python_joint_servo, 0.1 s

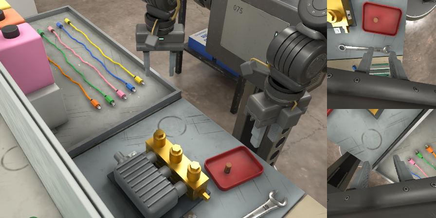R joints 134 7 -104 108 -68 39 136, 426 -40 197, 0 0 -100, 83 -55 0, 50. L joints 146 40 -118 136 -66 36 80, 365 259 178, 0 0 -100, -97 24 0, 34. Torso joints 622. Camera 785 457 650, -43 -58 -69, -81 59 2
right.servo_j([2.337, 0.125, -1.815, 1.879, -1.183, 0.678, 2.380])
right.gripper.move(0.050)
left.servo_j([2.551, 0.690, -2.064, 2.382, -1.155, 0.629, 1.396])
left.gripper.move(0.034)
torso.move(0.622)

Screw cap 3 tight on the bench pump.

finish()
